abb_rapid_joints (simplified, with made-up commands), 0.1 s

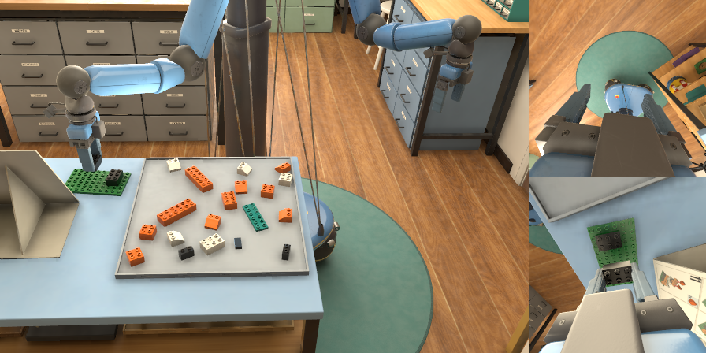R joints 90 21 84 0 -105 -134, 81 -696 937, 0 1 -100, 69 -72 0, 46. L joints 0 21 92 0 -113 0, 551 217 983, 0 0 -100, 0 -100 0, 94. Torso joints 771. Base. Camera 1158 -1092 1698, -58 55 -60, 67 74 2
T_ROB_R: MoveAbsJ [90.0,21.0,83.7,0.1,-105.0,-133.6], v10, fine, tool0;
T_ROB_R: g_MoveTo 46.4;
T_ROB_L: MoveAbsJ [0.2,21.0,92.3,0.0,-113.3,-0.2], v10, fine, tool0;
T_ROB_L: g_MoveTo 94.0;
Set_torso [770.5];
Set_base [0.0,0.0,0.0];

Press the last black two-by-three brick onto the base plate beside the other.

T_ROB_R: MoveAbsJ [92.1,21.7,79.9,0.0,-101.5,-135.6], v200, fine, tool0;
T_ROB_R: g_MoveTo 36.5;
T_ROB_L: MoveAbsJ [0.2,21.1,92.1,0.0,-113.3,-0.2], v10, fine, tool0;
Set_base [0.0,0.1,0.0];
